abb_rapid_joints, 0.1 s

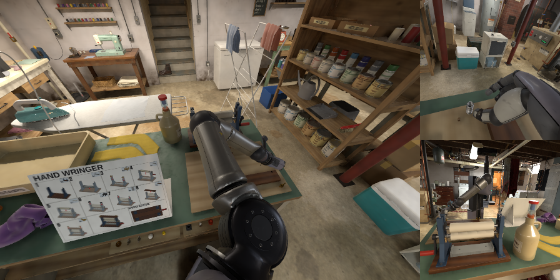R joints 102 32 -57 109 -5 -1 149, 51 -610 81, 2 -58 -82, -100 -3 0, 19, tips 12 17 105, 13 61 106, 5 37 62, -8 34 55. Torso joints 828. Base. Head -56 46. Camera 96 -69 682, 39 -58 -72, -83 -56 0
MoveAbsJ [101.8,32.2,-56.6,109.1,-5.0,-0.8,148.6], vmax, fine, tool0;
g_MoveTo 19.1;
Set_thumb [12.3,17.2,104.7];
Set_index [12.7,60.9,105.8];
Set_middle [5.2,37.0,62.4];
Set_ring [-8.3,33.8,55.1];
Set_torso [827.5];
Set_base [0.0,0.0,0.0];
Set_head [-55.8,45.6];

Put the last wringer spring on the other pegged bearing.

MoveAbsJ [101.7,32.7,-56.5,108.5,-5.1,-1.0,148.5], vmax, fine, tool0;
g_MoveTo 19.3;
Set_thumb [12.1,17.0,104.7];
Set_index [12.6,61.0,105.8];
Set_middle [4.7,36.9,63.1];
Set_ring [-8.3,33.4,55.2];
Set_base [0.5,0.5,0.0];
Set_head [-55.7,45.6];
